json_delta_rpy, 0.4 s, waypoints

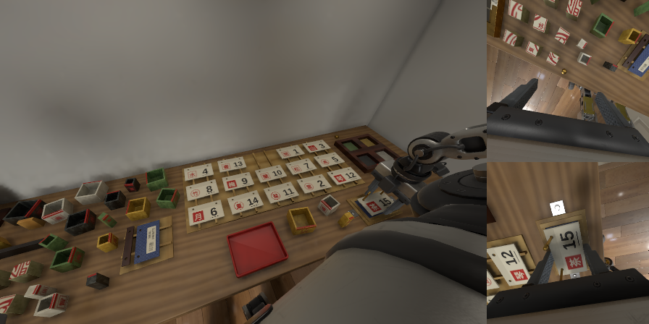R 144 -537 34, 0 0 -100, -98 22 0, 57. L 300 312 154, 0 0 -100, 0 -100 0, 110. Base. Head -31 45. Camera 110 -42 486, 60 -36 -71, -52 -86 0

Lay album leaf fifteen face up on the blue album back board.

{"right": {"position": {"x": -0.1, "y": 0.5, "z": -11.1}, "grip": 0.65}, "left": {"position": {"x": -0.3, "y": 0.3, "z": -0.2}}, "base": {"forward": -0.1, "left": 0.0, "turn_left": 0.0}}
